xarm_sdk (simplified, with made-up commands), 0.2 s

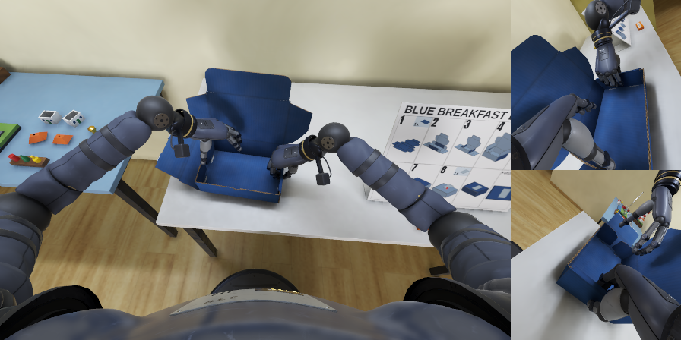R 462 -91 42, 5 -1 -100, 16 99 0, 6, tips 15 36 124, 21 58 125, 4 57 124, -12 57 122, -27 57 109. L 496 91 121, 0 -5 -100, -43 90 -5, 96, tips 15 10 124, 21 -102 125, 4 -105 125, -12 -105 121, -28 -103 103. Base. Head -1 58. Camera 119 -2 636, 53 -1 -85, -2 -100 0
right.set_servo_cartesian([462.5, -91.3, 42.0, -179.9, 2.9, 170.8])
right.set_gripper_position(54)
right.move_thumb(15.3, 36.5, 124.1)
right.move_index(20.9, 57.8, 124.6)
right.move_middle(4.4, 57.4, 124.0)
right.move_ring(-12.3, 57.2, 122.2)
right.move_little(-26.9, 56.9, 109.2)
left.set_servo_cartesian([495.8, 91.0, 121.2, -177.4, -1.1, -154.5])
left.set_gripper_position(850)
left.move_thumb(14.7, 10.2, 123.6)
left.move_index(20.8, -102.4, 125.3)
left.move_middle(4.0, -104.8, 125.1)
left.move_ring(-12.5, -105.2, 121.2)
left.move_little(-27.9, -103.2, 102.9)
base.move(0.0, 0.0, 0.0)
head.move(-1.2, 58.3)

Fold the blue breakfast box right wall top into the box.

right.set_servo_cartesian([462.7, -91.4, 41.3, -179.9, 2.9, 170.8])
right.set_gripper_position(0)
right.move_thumb(15.8, 40.7, 123.0)
right.move_index(20.7, 55.7, 123.2)
right.move_middle(4.7, 56.5, 123.9)
right.move_ring(-12.3, 56.5, 122.0)
right.move_little(-26.9, 56.7, 109.2)
left.set_servo_cartesian([493.8, 106.8, 126.3, -170.1, -4.5, -164.4])
left.move_thumb(14.5, 10.5, 123.6)
left.move_index(20.8, -104.4, 125.0)
left.move_middle(4.1, -105.8, 125.1)
left.move_ring(-12.4, -105.4, 121.1)
left.move_little(-27.9, -104.2, 101.9)
